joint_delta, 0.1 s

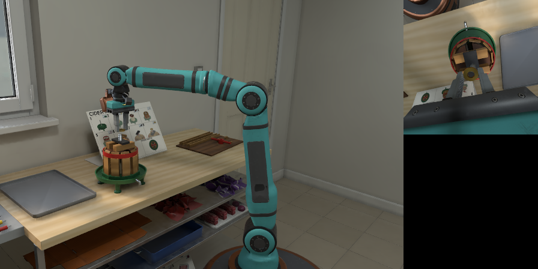R joints -36 3 86 0 91 31, 571 368 257, 0 0 -100, -9 100 0, 33. Base. Camera -734 1117 671, 70 -66 -28, -68 -74 4

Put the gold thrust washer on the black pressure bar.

R498502503503494507495 B500500500
